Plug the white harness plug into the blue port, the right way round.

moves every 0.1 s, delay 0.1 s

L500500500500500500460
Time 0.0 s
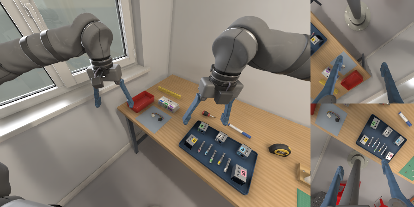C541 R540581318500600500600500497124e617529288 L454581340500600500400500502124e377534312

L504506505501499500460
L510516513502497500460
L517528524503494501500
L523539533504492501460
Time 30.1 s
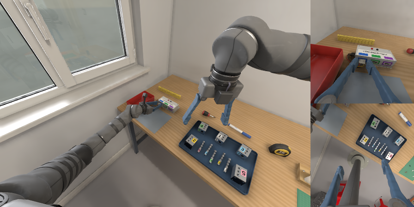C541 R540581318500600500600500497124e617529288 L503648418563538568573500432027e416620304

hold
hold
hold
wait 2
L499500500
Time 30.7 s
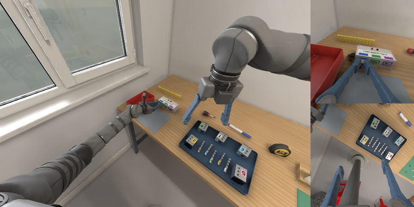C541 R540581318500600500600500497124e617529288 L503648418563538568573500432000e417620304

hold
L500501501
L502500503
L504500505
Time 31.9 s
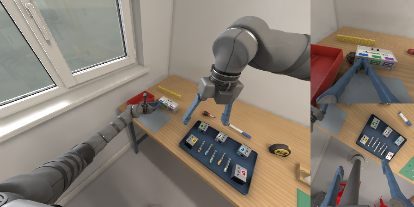C542 R547588317500600500600500497124e624537288 L511656418563538568574500432000e425627304

L510499511
L512499513
L514499515
L515500516
hold
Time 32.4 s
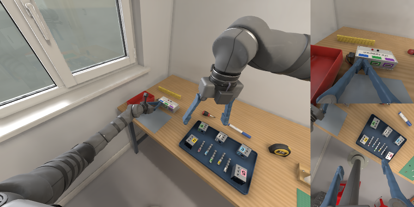C542 R547588317500600500600500498124e624537288 L512656419563538568574500432000e426626305

L511500513
L507500508501500500500
L503500503
L499500499
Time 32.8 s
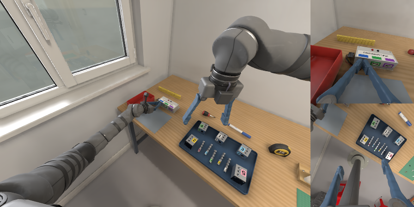C542 R547588317500600500600500497124e624537288 L512656420563539568574500432000e426626305

L497499497
L497499497
R500500500 L498500497500500500500
hold
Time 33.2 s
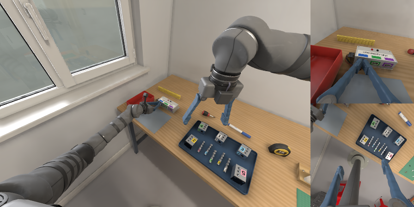C541 R540581318500600500600500498124e617529288 L504648419563538568574500432000e418620304

hold
L498500498
hold
L498500498499500500530
R499500500
L497500498
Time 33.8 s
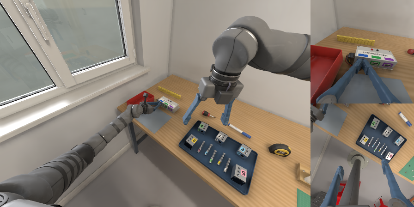C541 R540581317500600500600500498124e617529288 L504648419563538568574500432000e418620304

hold
R500500500
hold
L501497500
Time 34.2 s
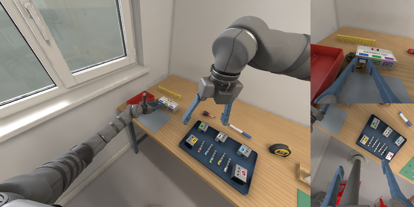C541 R540581318500600500600500497124e617529288 L503648418563538568574500432030e417620304

L500493500
L498484498499500501500
L495475495497500503500
L490468489494500506500
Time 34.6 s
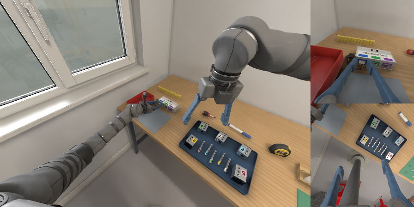C541 R540581318500600500600500497124e617529288 L503645418562539568574500432030e416619304

L484467483490500509500
L481470479488500511500
L481476480488500511500
L485483484490500508500
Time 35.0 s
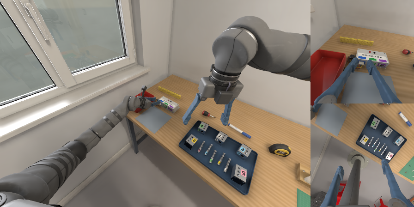C541 R540581318500600500600500497124e617529288 L498634413558552563574500432030e408612308

L490489490493500506500
L495495494
hold
hold
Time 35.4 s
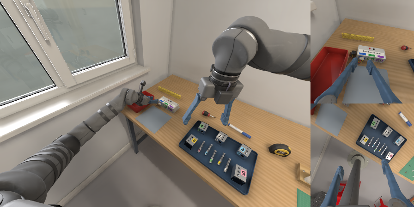C541 R540581318500600500600500497124e617529288 L495630409554560559574500433030e405608310

hold
hold
hold
hold
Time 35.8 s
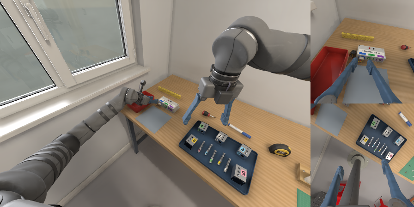C541 R540581318500600500600500497124e617529288 L495630409554560559574500432030e405608310

hold
hold
hold
hold
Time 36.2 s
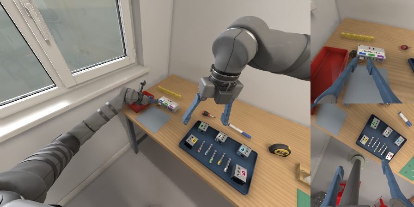C541 R540581318500600500600500497124e617529288 L495630409554560559574500432030e405608310

done
